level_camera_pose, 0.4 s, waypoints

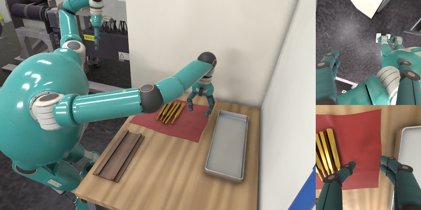R 192 641 820, 0 100 0, 93 0 -37, 55, tips 0 -39 150, 12 34 151, -12 33 151. L -312 484 1187, -10 99 -2, 14 -1 -99, 126, tips 0 75 145, 12 -74 147, -12 -74 147. Base. Camera 1583, 1 60 80, 100 -1 0
R548660455500600500593500463055t500500500i500500500m500500500 L422621547490599498514499401126t500500500i500500500m500500500 B500500500

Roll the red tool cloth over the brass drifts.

R549664455500600500593500463030t500515495i500489496m500489496
